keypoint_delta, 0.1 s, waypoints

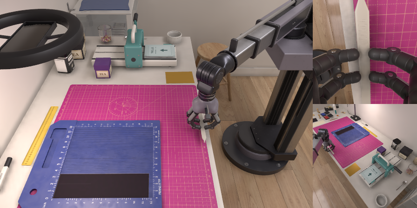R 177 728 712, 0 100 0, -100 0 2, 10, tips 18 -14 130, 18 12 130, -18 13 131, -18 -14 131. Camera 754, 0 65 76, 100 0 0

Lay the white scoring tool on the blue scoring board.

R427500475490500501510500500t500502499i500494497m500494497r500507497
